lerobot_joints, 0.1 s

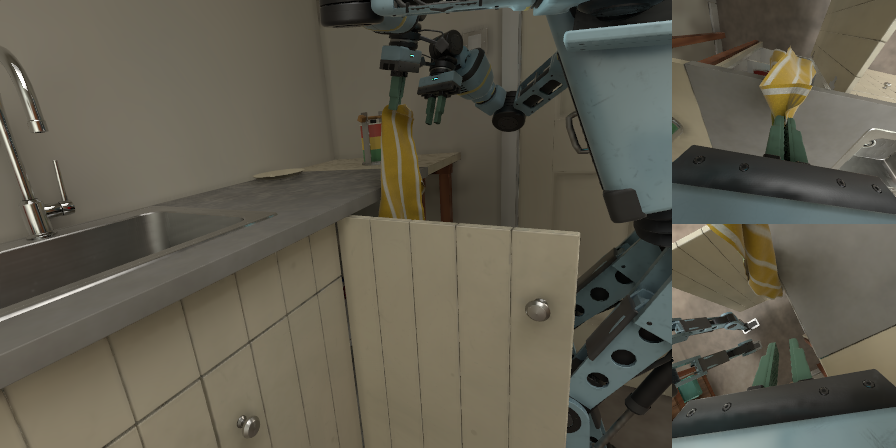R joints 66 37 -29 122 80 -110 -12, 417 -174 1052, 9 37 -93, 97 -25 0, 17. L joints 115 18 -82 107 85 -97 -95, 441 23 1099, 25 -1 -97, 4 100 0, 3. Torso joints 469. Base. Camera 73 836 1064, 56 -78 -26, -83 -55 -12
{"right_j1.pos": 66.4, "right_j2.pos": 37.0, "right_j3.pos": -29.3, "right_j4.pos": 122.0, "right_j5.pos": 79.7, "right_j6.pos": -110.3, "right_j7.pos": -11.6, "right_grip.pos": 15, "left_j1.pos": 115.0, "left_j2.pos": 18.3, "left_j3.pos": -81.6, "left_j4.pos": 106.8, "left_j5.pos": 84.9, "left_j6.pos": -97.2, "left_j7.pos": -94.7, "left_grip.pos": 3, "t1.pos": 469.0, "forward.pos": 0.0, "left.pos": 0.0, "turn_left.pos": 0.0}

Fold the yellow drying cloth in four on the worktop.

{"right_j1.pos": 66.5, "right_j2.pos": 37.0, "right_j3.pos": -29.3, "right_j4.pos": 121.7, "right_j5.pos": 79.7, "right_j6.pos": -110.3, "right_j7.pos": -11.7, "right_grip.pos": 15, "left_j1.pos": 114.9, "left_j2.pos": 18.3, "left_j3.pos": -81.6, "left_j4.pos": 106.6, "left_j5.pos": 84.9, "left_j6.pos": -97.2, "left_j7.pos": -94.8, "left_grip.pos": 5, "t1.pos": 469.0, "forward.pos": 47.4, "left.pos": 0.1, "turn_left.pos": 0.0}
